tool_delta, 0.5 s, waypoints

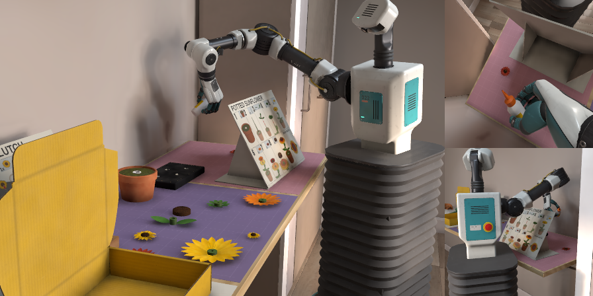R -61 354 2130, -46 65 61, 74 66 -14, 28, tips 16 24 124, 21 68 125, 4 68 125, -12 63 122, -28 64 109. Base. Camera 573, 0 24 97, 100 -2 0

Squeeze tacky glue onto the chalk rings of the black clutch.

R519537560499516459485t500514497i500492498m500495498r500498499 B500500500
